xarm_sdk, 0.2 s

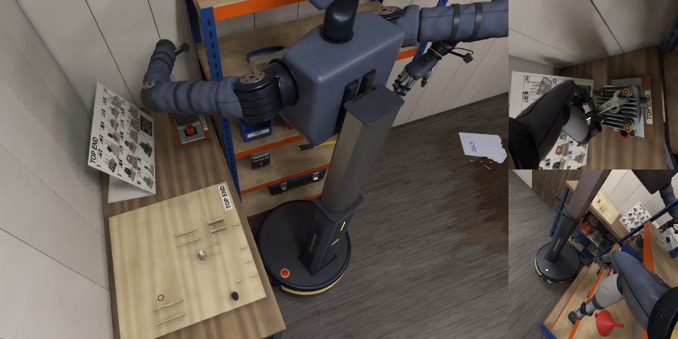R 17 -466 242, 0 0 -100, 13 99 0, 96, tips 15 -12 123, 21 106 124, 4 106 125, -13 107 122, -28 104 102. L 616 284 198, -41 5 -91, -87 -32 37, 2, tips 18 -33 107, 19 -56 109, 6 -45 63, -10 -43 56, -22 -42 51. Base. Camera -416 558 1135, 47 -30 -83, -58 -81 -4
right.set_servo_cartesian([16.8, -466.4, 242.4, 179.8, -0.1, 172.4])
right.set_gripper_position(850)
right.move_thumb(15.0, -12.0, 123.1)
right.move_index(21.1, 105.7, 124.2)
right.move_middle(4.0, 106.2, 125.3)
right.move_ring(-12.5, 106.7, 121.6)
right.move_little(-28.1, 104.4, 102.2)
left.set_servo_cartesian([616.0, 284.3, 198.1, 157.8, 10.0, -73.7])
left.set_gripper_position(20)
left.move_thumb(18.3, -33.2, 107.3)
left.move_index(19.4, -55.8, 108.5)
left.move_middle(6.4, -45.2, 62.5)
left.move_ring(-10.0, -42.8, 55.8)
left.move_little(-21.8, -42.0, 50.7)
base.move(0.0, 0.0, 0.0)

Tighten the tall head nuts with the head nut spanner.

right.set_servo_cartesian([16.7, -466.7, 242.2, 179.8, -0.1, 172.4])
right.move_thumb(14.9, -11.9, 123.1)
right.move_index(21.1, 105.6, 124.3)
right.move_middle(3.9, 106.2, 125.3)
left.set_servo_cartesian([616.4, 281.3, 199.2, 157.7, 10.4, -73.2])
left.set_gripper_position(0)
left.move_thumb(18.6, -39.7, 103.3)
left.move_index(19.9, -51.2, 106.5)
left.move_middle(6.3, -45.3, 62.5)
left.move_ring(-10.1, -43.0, 55.4)
left.move_little(-21.4, -41.5, 51.6)
base.move(0.2, 0.0, 0.0)
